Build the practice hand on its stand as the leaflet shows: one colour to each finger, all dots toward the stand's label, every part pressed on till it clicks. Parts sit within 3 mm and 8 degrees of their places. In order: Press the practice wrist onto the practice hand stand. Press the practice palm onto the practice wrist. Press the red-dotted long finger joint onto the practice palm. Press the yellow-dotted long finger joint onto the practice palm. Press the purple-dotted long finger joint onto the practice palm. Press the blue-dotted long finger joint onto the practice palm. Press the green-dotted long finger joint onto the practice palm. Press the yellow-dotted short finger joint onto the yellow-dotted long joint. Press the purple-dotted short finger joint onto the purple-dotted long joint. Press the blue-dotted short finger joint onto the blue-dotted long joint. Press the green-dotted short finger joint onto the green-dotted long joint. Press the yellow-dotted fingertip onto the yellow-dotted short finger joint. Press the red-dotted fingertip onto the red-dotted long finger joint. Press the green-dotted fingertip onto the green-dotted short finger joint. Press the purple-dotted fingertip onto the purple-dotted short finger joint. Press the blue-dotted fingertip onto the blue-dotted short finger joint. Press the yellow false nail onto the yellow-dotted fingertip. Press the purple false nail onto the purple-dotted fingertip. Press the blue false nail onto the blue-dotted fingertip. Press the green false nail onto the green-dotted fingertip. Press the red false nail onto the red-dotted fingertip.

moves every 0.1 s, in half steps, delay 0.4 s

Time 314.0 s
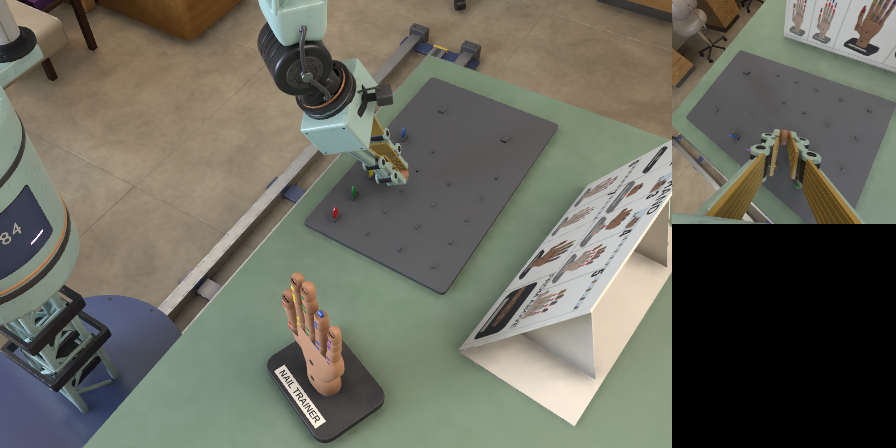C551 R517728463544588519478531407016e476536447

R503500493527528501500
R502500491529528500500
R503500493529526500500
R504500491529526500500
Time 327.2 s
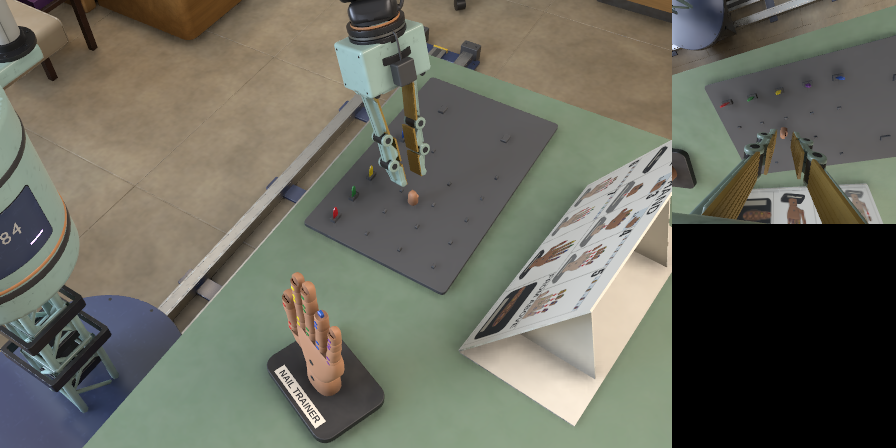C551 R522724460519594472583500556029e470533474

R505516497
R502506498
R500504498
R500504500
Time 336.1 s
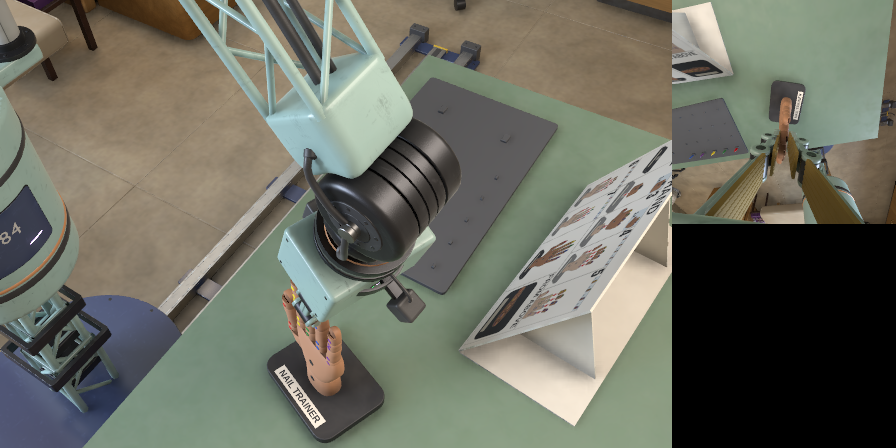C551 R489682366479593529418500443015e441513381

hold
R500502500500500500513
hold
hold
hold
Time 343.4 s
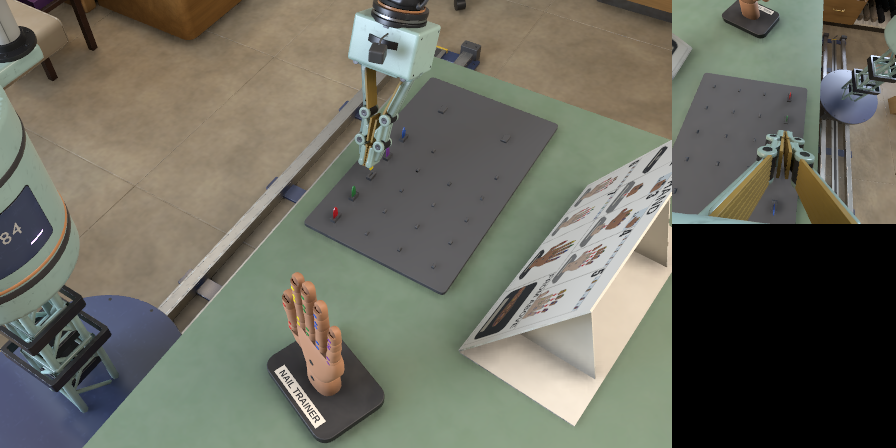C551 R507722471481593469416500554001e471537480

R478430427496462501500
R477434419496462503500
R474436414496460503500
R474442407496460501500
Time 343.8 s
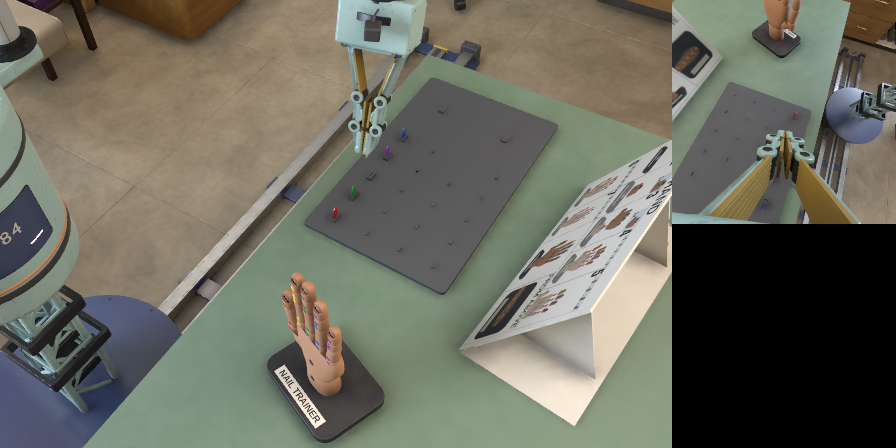C551 R504707462489593466405500531001e460521474

R472444404496462501500
R471448402496462501500
R470452398496460501500
R470456398496462501500
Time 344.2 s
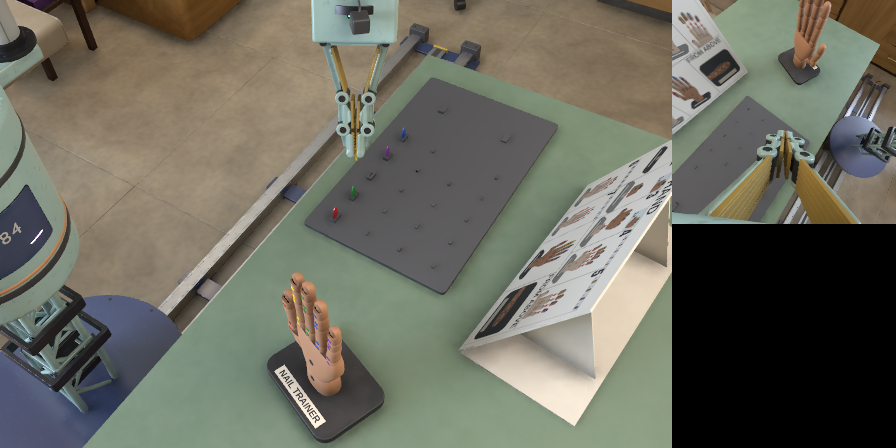C551 R499693445499593464400500502001e448506462

R470460398496462501500
R470466398496462501500
R468468398496464501500
R468472398498472500500
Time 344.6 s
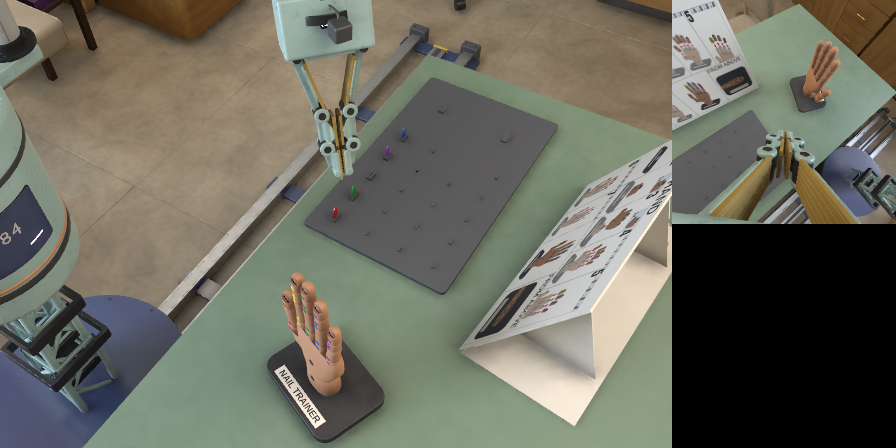C551 R493683424510593465404501473001e435495447

R466476397498482500500
R468484396
R472490404
R482494434
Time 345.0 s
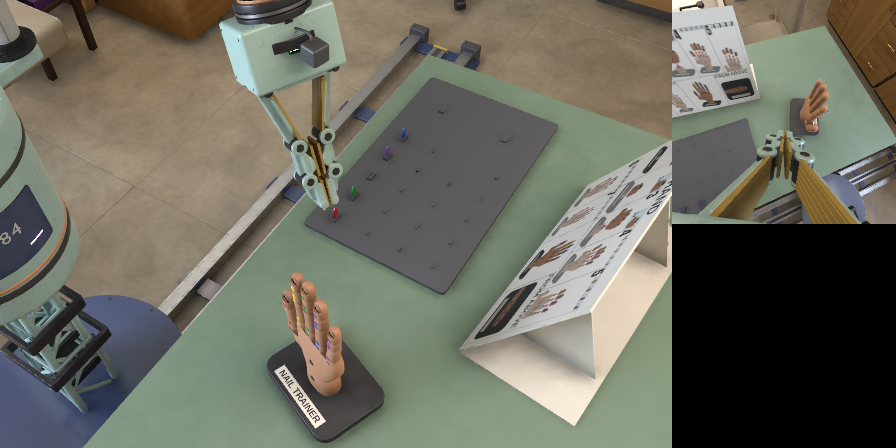C551 R487675403519593469415500448001e423487431

R491498467
R495500485
R497502486496500501500
R498502488
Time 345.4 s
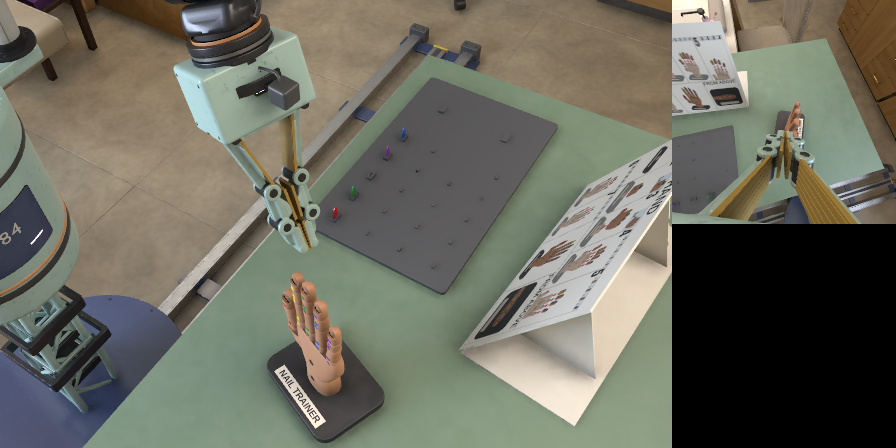C551 R481672383522593471418501443001e417485419

R498500492
R499500496
hold
R500500498
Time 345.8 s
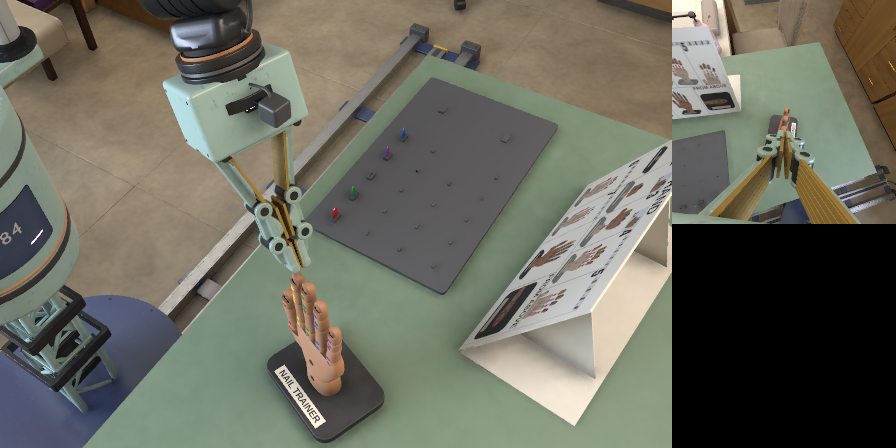C551 R480673379521593469418500443001e417485417

hold
hold
hold
hold
R500502500
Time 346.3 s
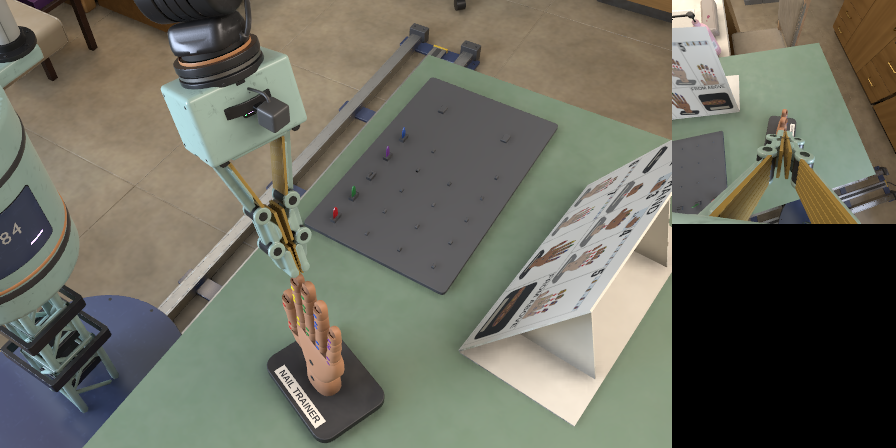C551 R479672378521593469418500443001e417485417

R500502500502502498500
R500502498
R498502498
R500504500
R500508500
R500512500
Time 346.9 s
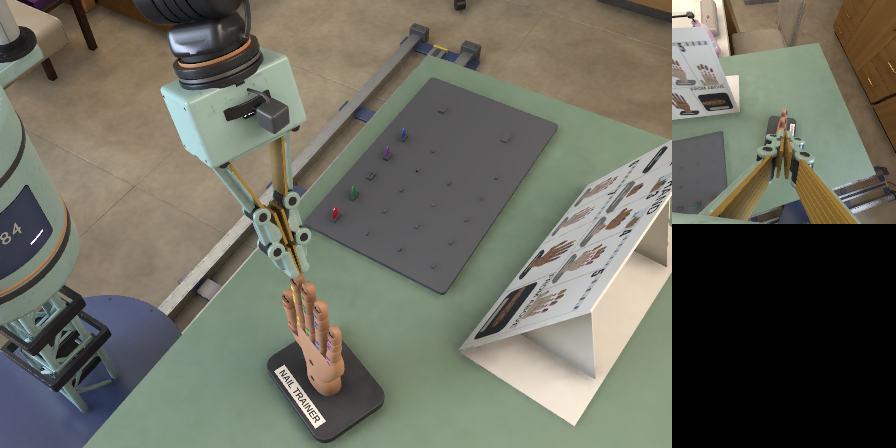C551 R479673378522593469417501444001e417486417

R502512502
R502510502
R500508502
R500508500
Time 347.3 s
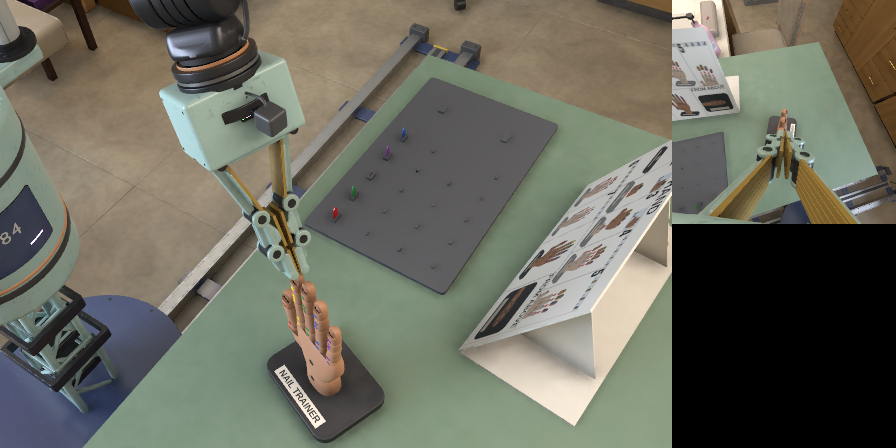C551 R479674378522593470417501444001e419486416

R500508500
R500508500
R500510500
R500510500
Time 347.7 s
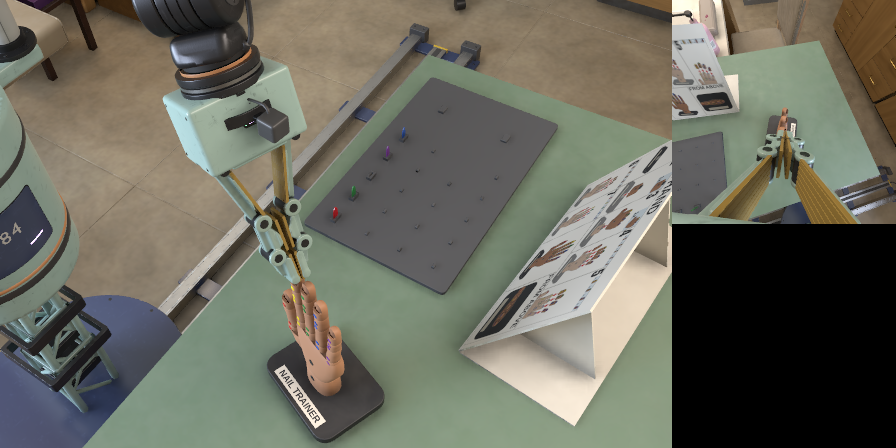C551 R480676378522593469417501444001e421488416

R502514498
R504516497
R500500500
hold
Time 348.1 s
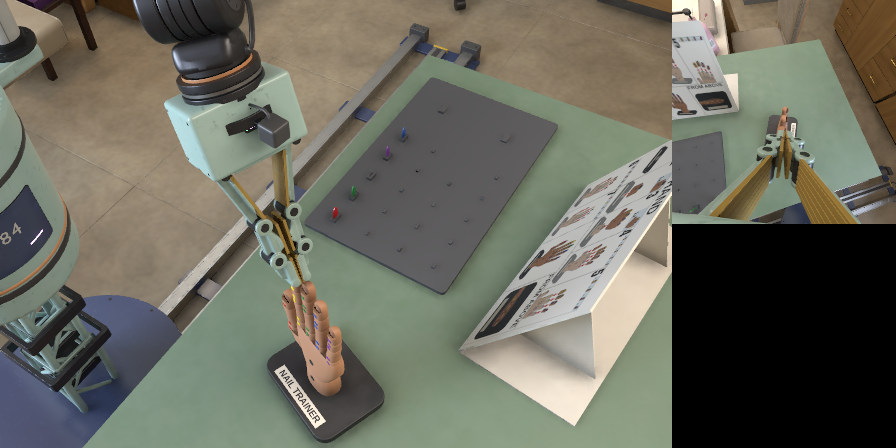C551 R479677378522593469417501444001e422488415

hold
hold
hold
hold
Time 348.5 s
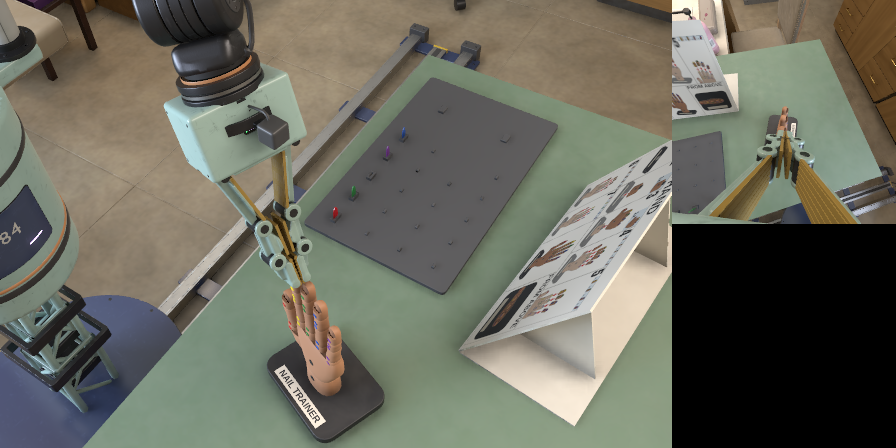C551 R480678378522593470417501444001e422489415

R500502500500500500510
R500502500500500500506
hold
hold
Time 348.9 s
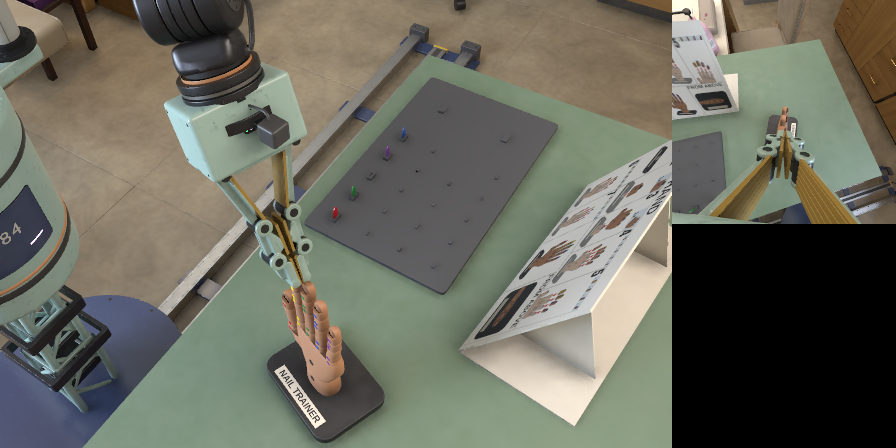C551 R480678378522593470417501444001e422489415

R500498500
hold
hold
R500492500500500498500
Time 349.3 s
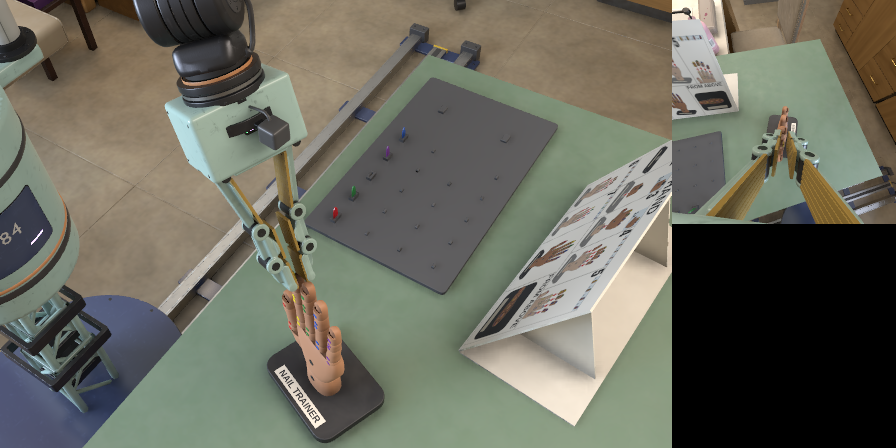C551 R479678378522593469417501444012e422489415

R500482500499500496500
R501466506499500494500
R505460513499500494500
R516466537499502494500
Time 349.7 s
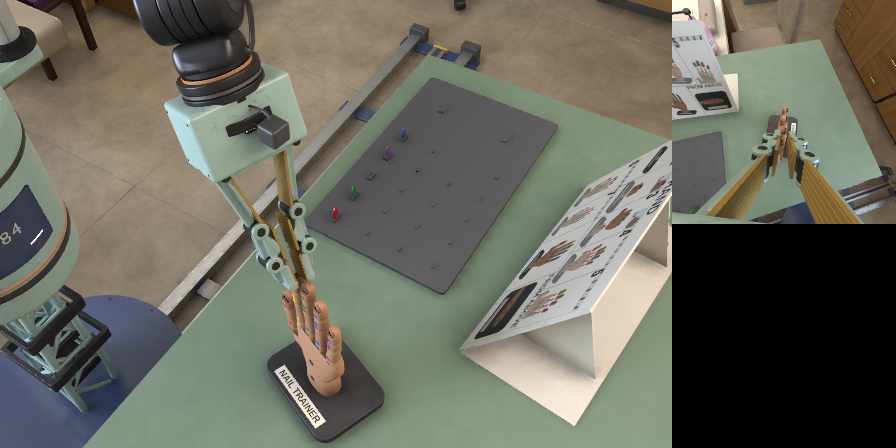C551 R480677378522593469417501444012e422488415

R525482562499508496500
R533502581500516500500
R535514589500524502510
R538524594500530502500
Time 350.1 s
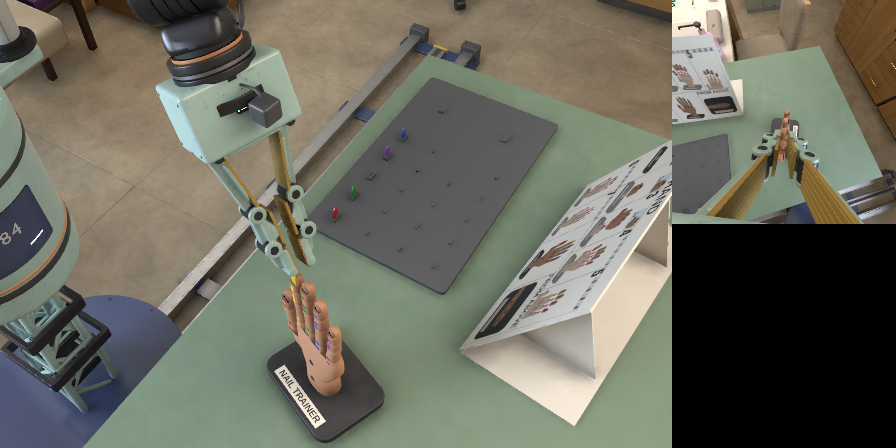C551 R481670381526591469417505444012e415484419

R539528600502534502500
R538532604502534502500
R538534604504532501500
R538538604504530499500
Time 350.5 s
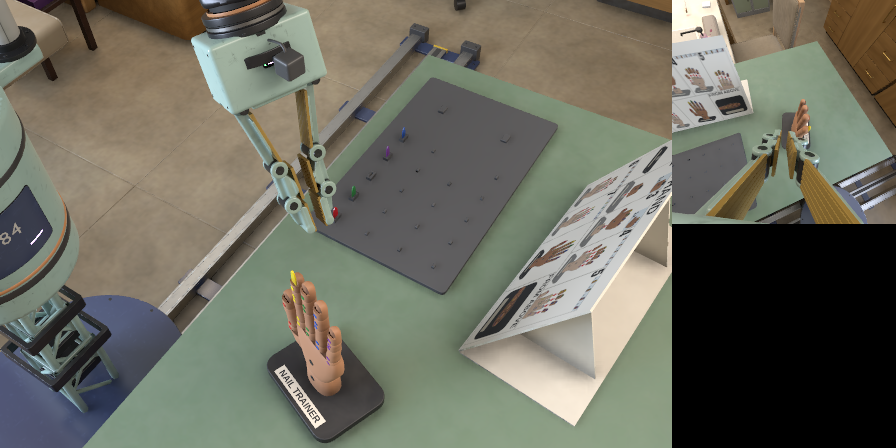C551 R488672399520591464409504458013e423487433

R537540600504530499500
R538542602504530499500
R540544602504530501500
R537546600504530501500
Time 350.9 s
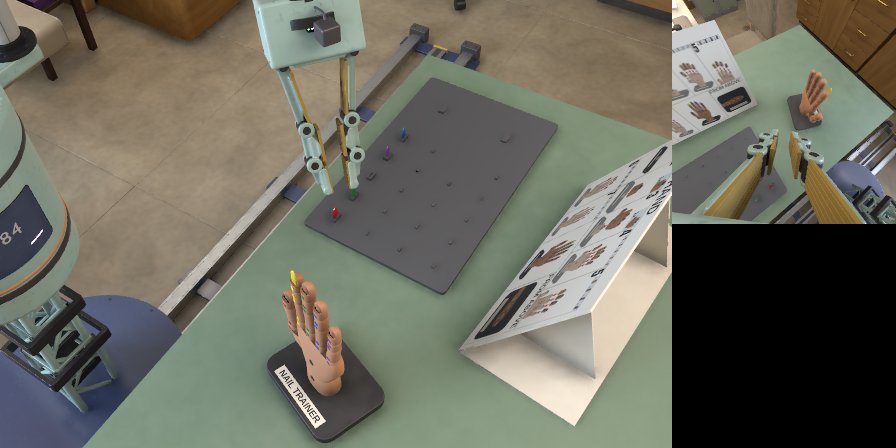C551 R496679421510591461402503482022e436495449

R537548598504530501500
R537550597504530499500
R537552597506530499500
R536556593506532499500
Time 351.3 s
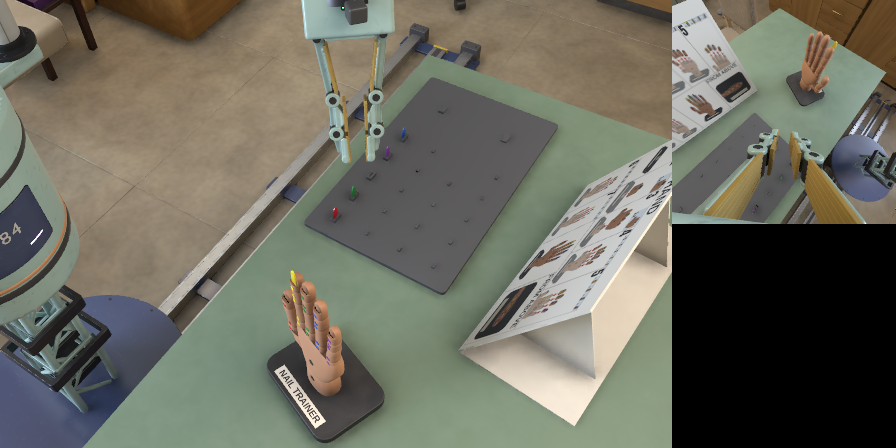C551 R503688442500592460400503505022e448506464

R535560591504534499500
R533564587504536499500
R529570582506536499500
R523578571506532499500
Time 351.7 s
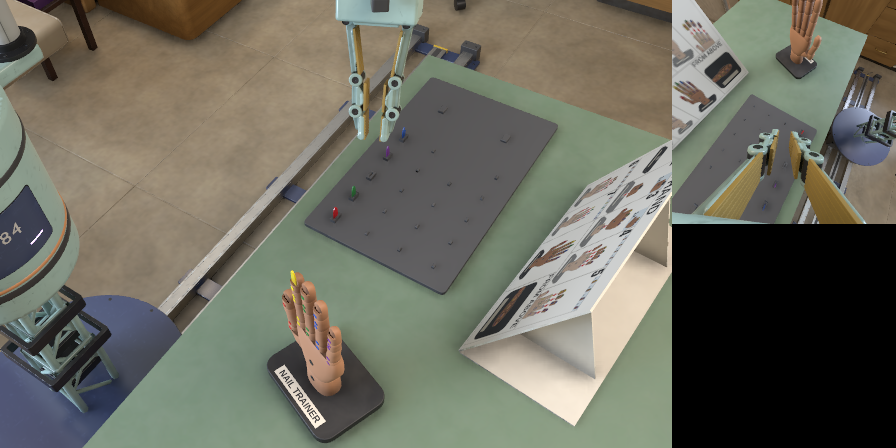C551 R510698463491592462404502527022e458520476

R519580559506526499500
R512560536504514497500
R507534513504506497500
R502514502
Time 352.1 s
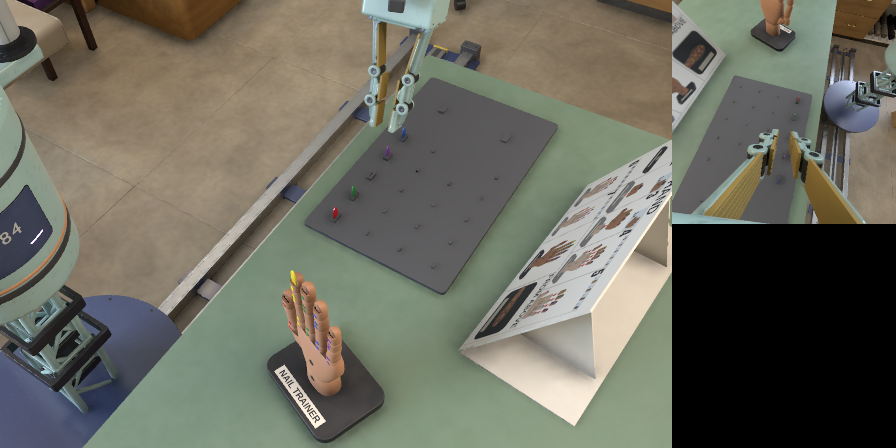C551 R516712481481592466414501551022e469537486

R504508499
hold
hold
R500500498
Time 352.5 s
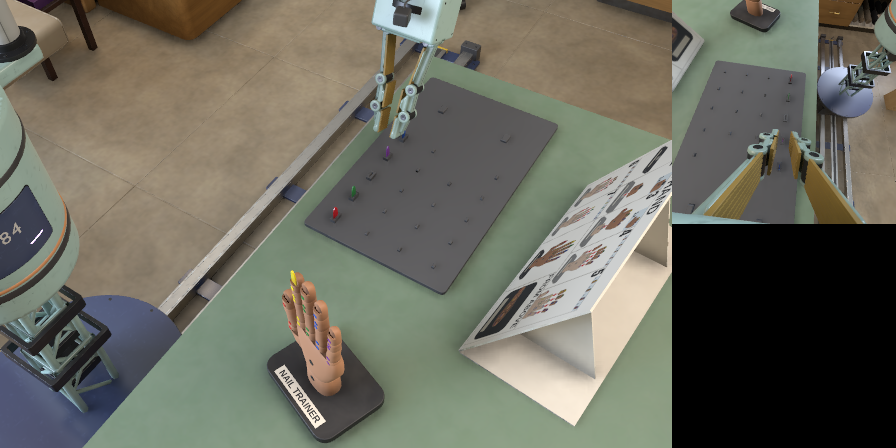C551 R517721486478592468418500557022e473546490

hold
hold
hold
R497516495500500500492
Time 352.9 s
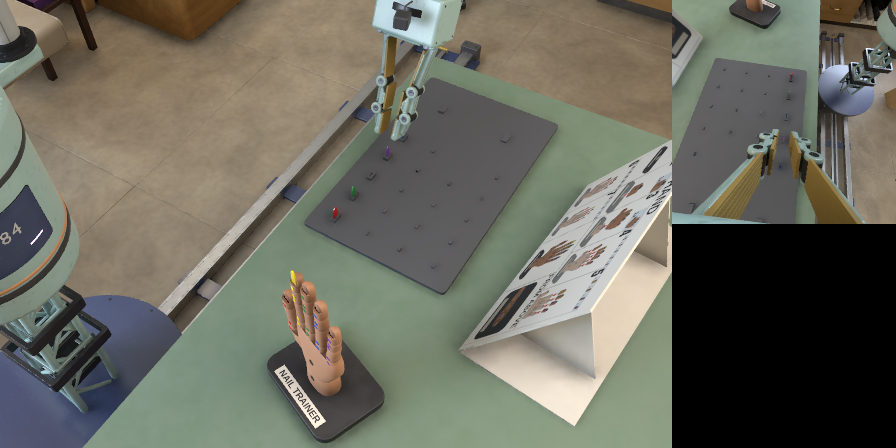C551 R517722486479593469418500557022e473545489

R492532489
R489540486
R492534489502500500500
R492524493
R497516495
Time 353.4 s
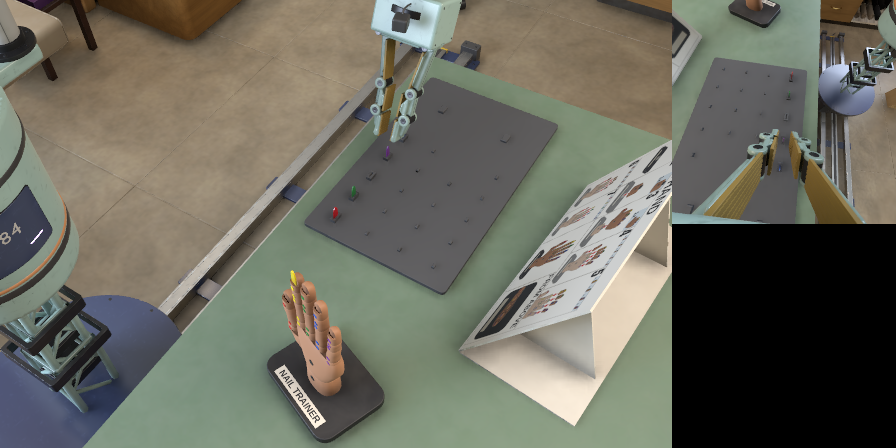C551 R516725485479593469418500557020e474547489

R497506496
R498504498
hold
R500502500
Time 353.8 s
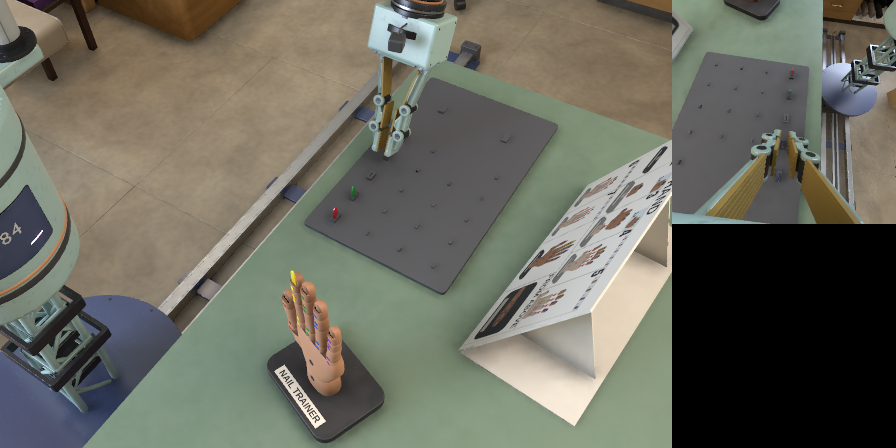C551 R515730483479593469418500557014e477550488

hold
R500500500500500500486
hold
hold
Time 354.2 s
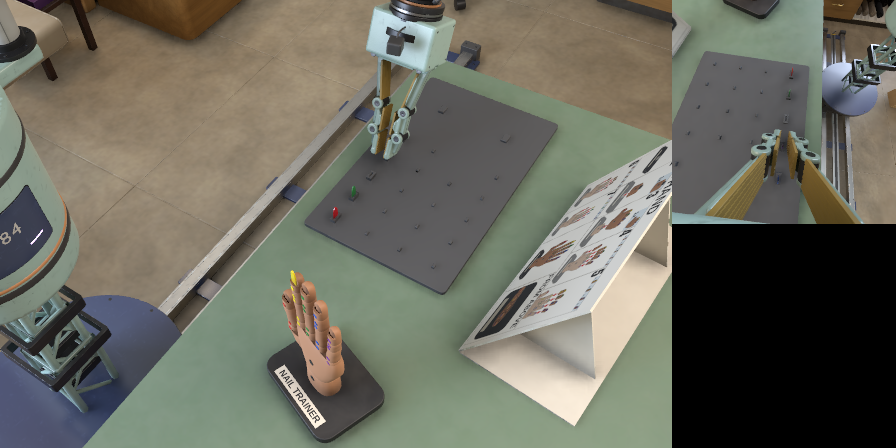C551 R515731483479593469418500557014e477550488

hold
hold
hold
hold
hold
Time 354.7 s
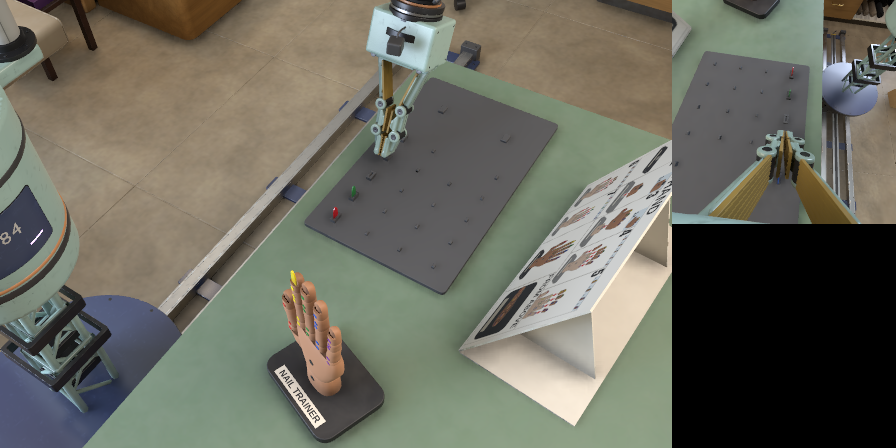C551 R515731483479593469418500557001e477550488

R500492500
R500482500
R500462498500498500500
R499444494500496500500
R497424484500488500500
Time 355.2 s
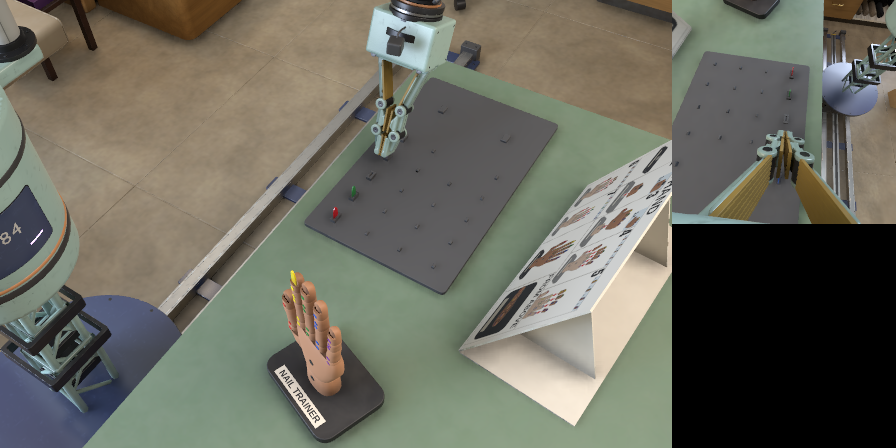C551 R515731483479593469418500557001e476550488

R496410472498478502500
R493404458498472502500
R489402449498470502500
R489406437496468503500
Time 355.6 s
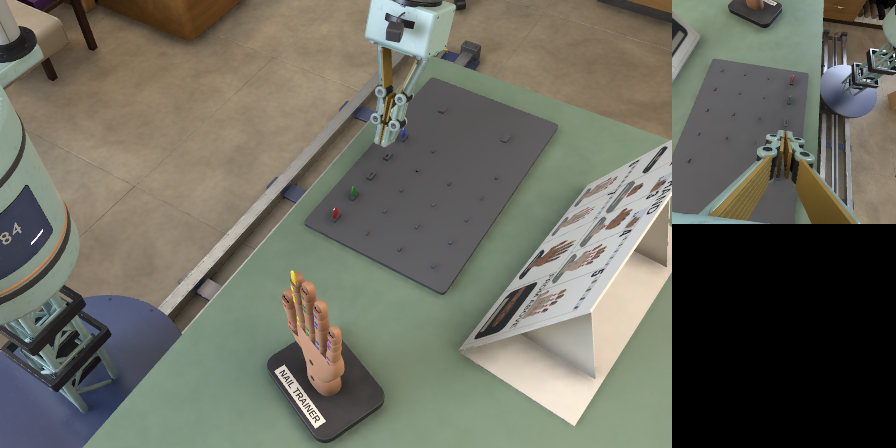C551 R514720482481593469415501553001e471541486

R487408429496468501500
R487418421496468503500
R484422415496468503500
R483430410496468503500
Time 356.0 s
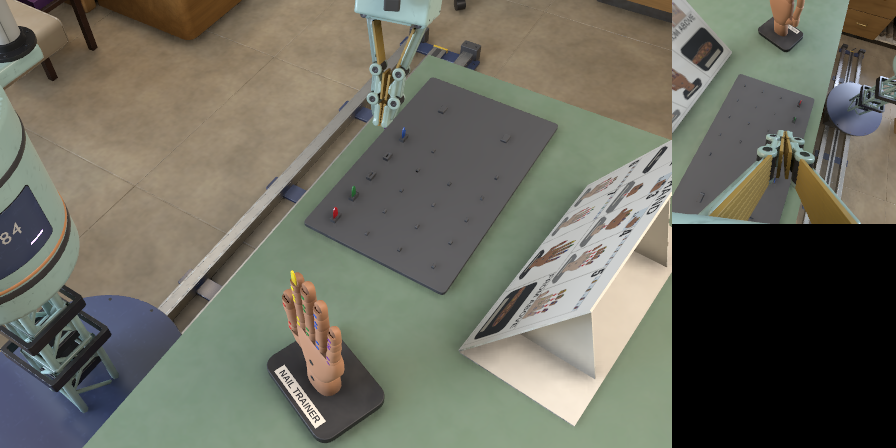C551 R512700472489594466406500533001e460523479

R482436406496470501500
R481442402496470501500
R481446400496470501500
R481452398496468501500
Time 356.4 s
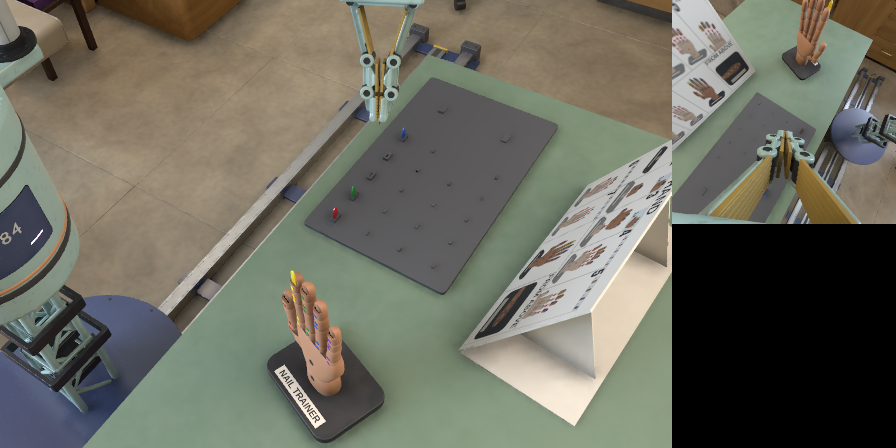C551 R509683455497593465401500510001e447507467

R480458394496468501500
R479464392496468501500
R479468390496470501500
R479474390498468500500
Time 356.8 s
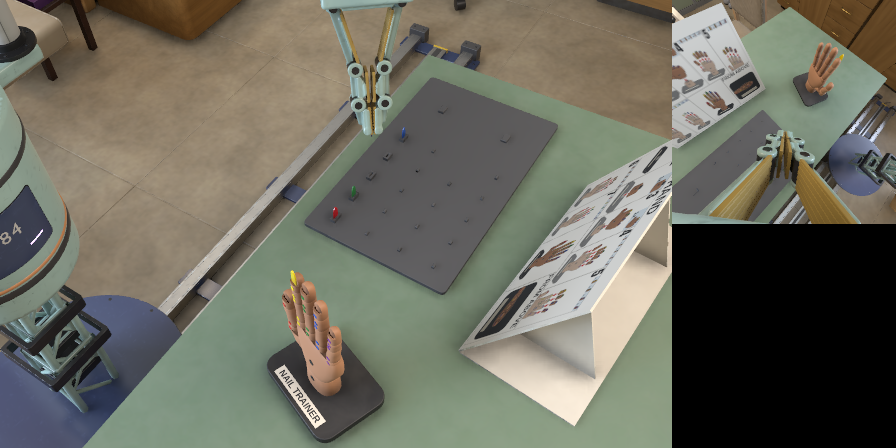C551 R505672434505593465401501487001e435496454

R479480388498468500500
R479488388496470499500
R479494388496472499500
R479502388496478499500
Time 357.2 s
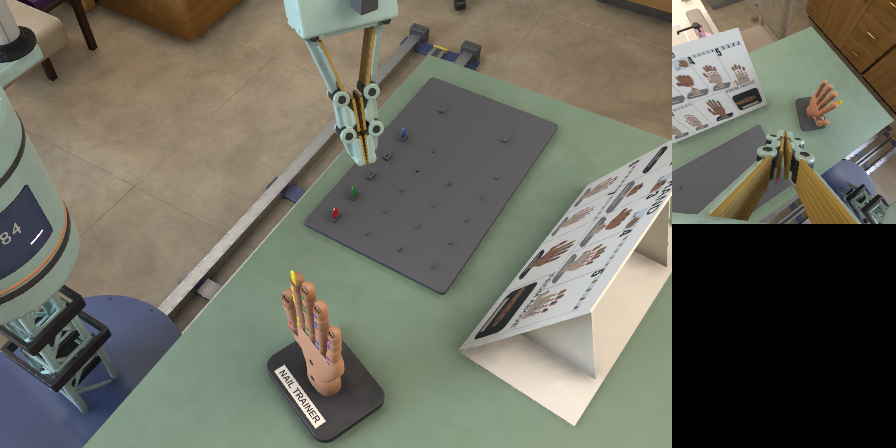C551 R501665411513593467407500464001e425488439

R477510388498486500500
R479522390
R480534396496500501500
R483544410
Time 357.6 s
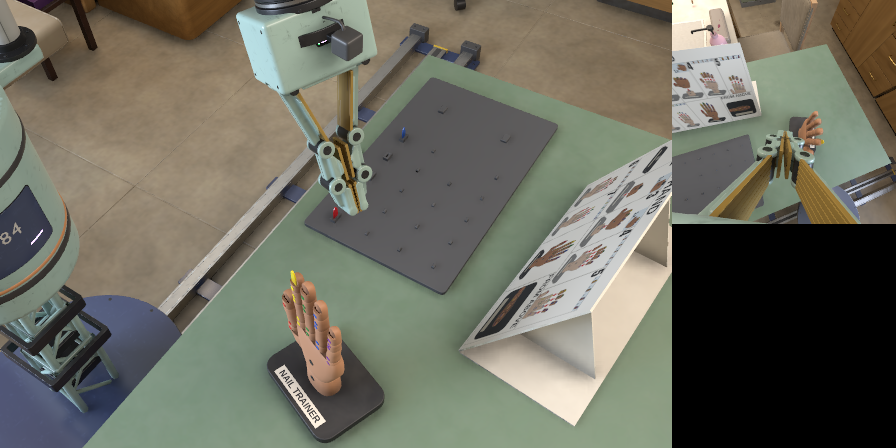C551 R497664388520593470416501446001e418485425

R487550429
R493540457
R495524478
R498510492
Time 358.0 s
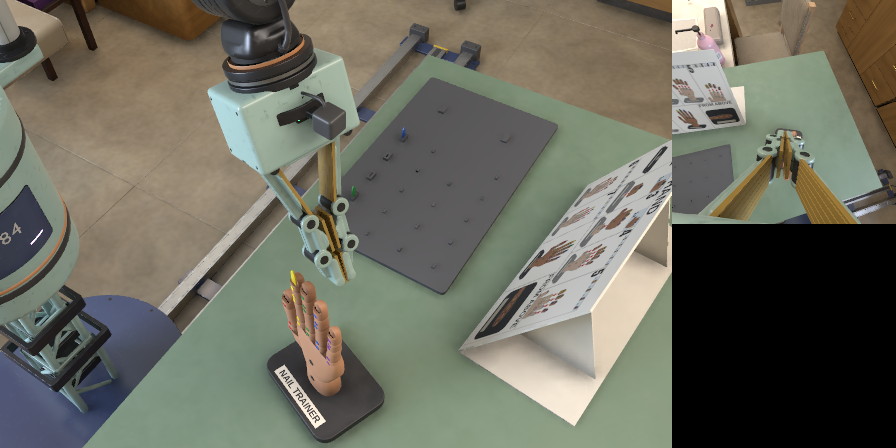C551 R492671367521593471417501444001e421489411

R501506496
R502506498
hold
hold
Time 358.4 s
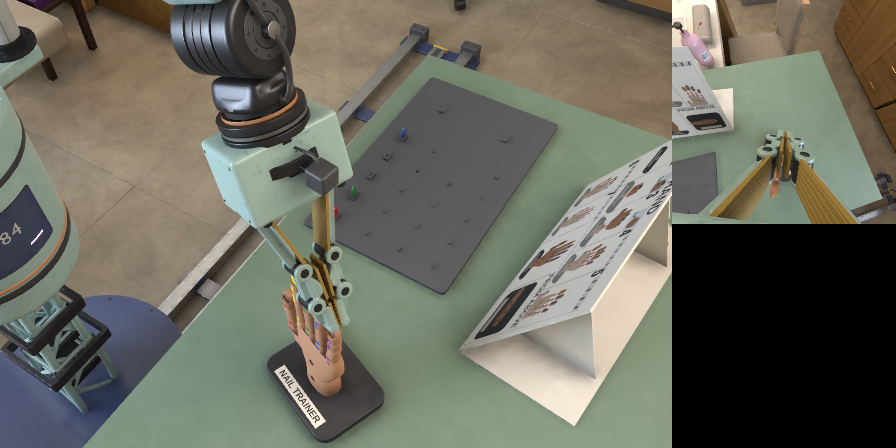C551 R491677361521593469417500444001e425492406

hold
hold
hold
hold
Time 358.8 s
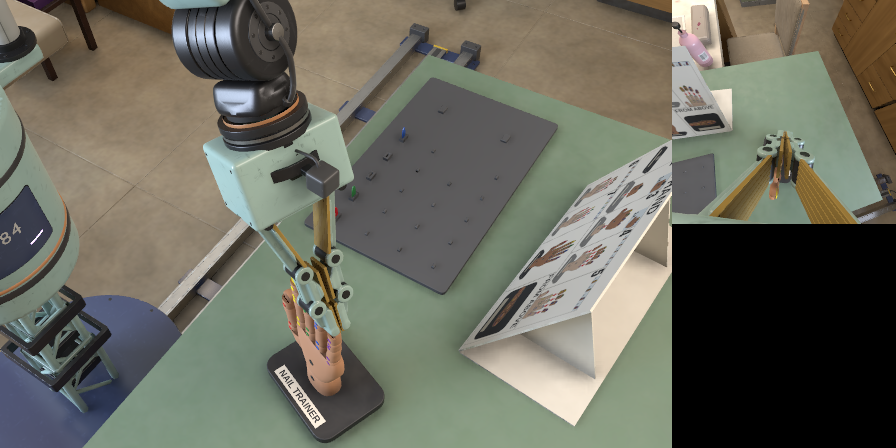C551 R491677360521593469417500444001e426493406

R500502498502500500500
R500504498
R500506498502498498500
R502504498
R502504498
R500508500
R500512502
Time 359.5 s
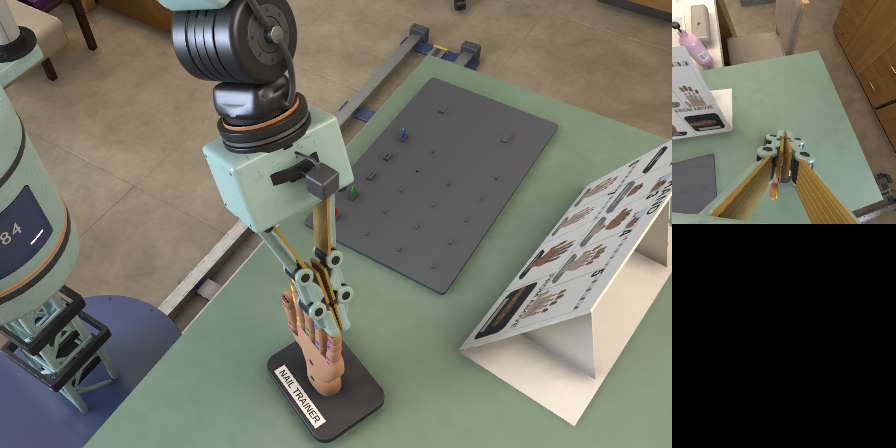C551 R491678360521593470417500444001e426493405

R502512502
R502510502
R502508500
R500506500
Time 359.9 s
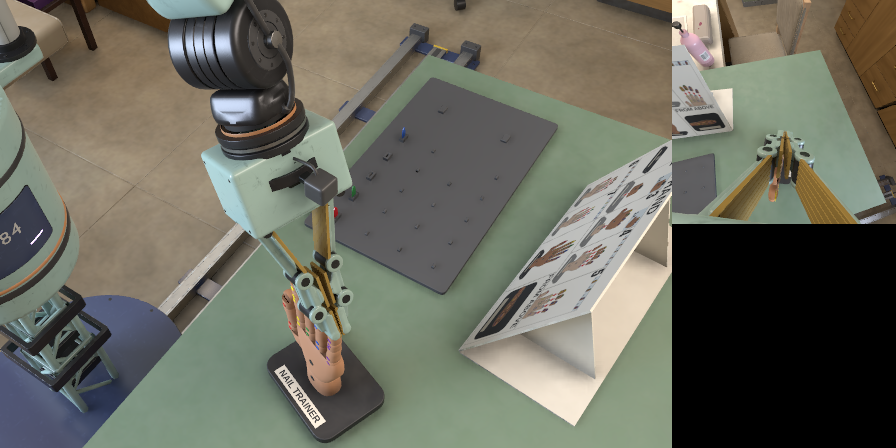C551 R491680360522593470418501443001e427494404

R500506500
R500508500
R500510500
R500512500
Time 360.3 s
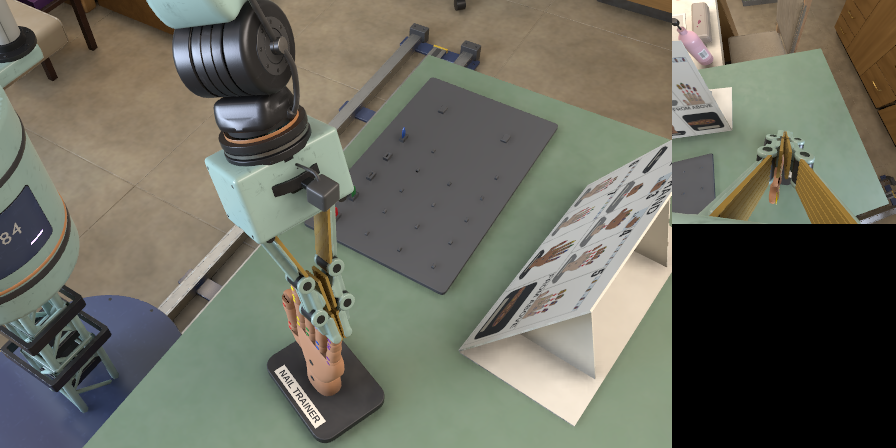C551 R492681360522593470418501443001e429495404

R502516500
R502518498
R500500500500500500500
hold
